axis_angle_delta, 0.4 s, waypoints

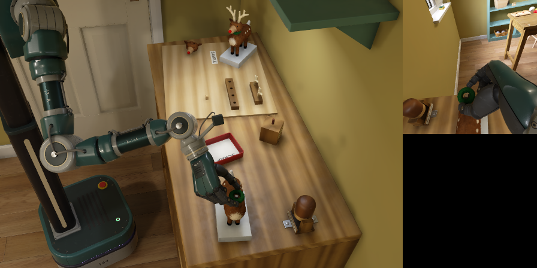R 340 -714 167, 57 -41 -71, -59 -81 -1, 24, tips 15 16 125, 15 66 126, 6 44 68, -10 42 60, -22 40 54. Base. Camera -16 -1207 1028, 32 61 -72, 88 -47 0

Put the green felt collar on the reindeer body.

position: -0.1 0.0 -1.2; rotation: 0.22 0.13 0.97 0.5; gripper: 0.9; thumb: 0.1 0.6 0.0; index: 0.1 -0.6 -0.1; middle: 0.0 0.0 0.0; ring: 0.0 0.0 0.0; little: 0.1 0.1 -0.1
